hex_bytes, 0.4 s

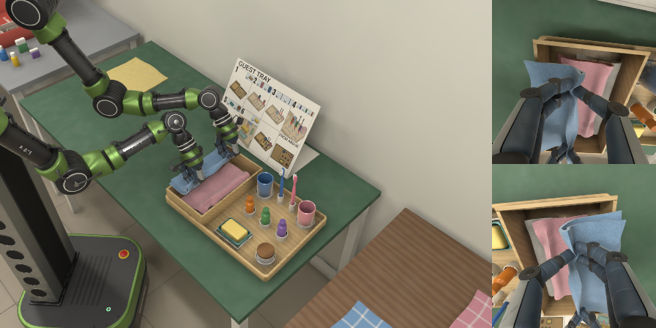R -174 1205 1078, 0 100 0, -74 0 67, 0, tips 0 -7 143, 12 8 145, -12 10 146. L -61 1205 1202, 1 100 0, 73 -1 -68, 0, tips 0 7 143, 12 -9 146, -12 -7 145. Base. Camera 1312, 0 72 69, 100 0 0

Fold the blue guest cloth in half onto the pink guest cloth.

7FC7328AA800800800FFF80080080080080080080080080080B8CE8B0800800800FFA800800800800800800800800800800800800
